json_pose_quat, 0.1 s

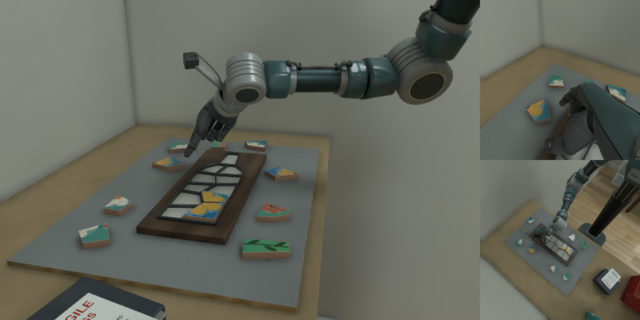R 590 -261 72, 51 15 -85, 25 -97 -2, 43, tips 15 7 125, 15 86 125, 6 43 74, -10 40 66, -21 39 59. Base. Camera 276 502 354, 24 -90 -36, -97 -26 0
{"arm": {"position": [0.590, -0.261, 0.072], "rotation": [0.045, -0.954, -0.118, -0.271], "gripper": 0.043, "thumb": [0.015, 0.007, 0.125], "index": [0.015, 0.086, 0.125], "middle": [0.006, 0.043, 0.074], "ring": [-0.010, 0.040, 0.066], "little": [-0.021, 0.039, 0.059]}, "base": [0.000, 0.000, 0.000]}

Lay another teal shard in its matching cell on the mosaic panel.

{"arm": {"position": [0.626, -0.315, 0.068], "rotation": [0.050, -0.942, -0.148, -0.298]}}
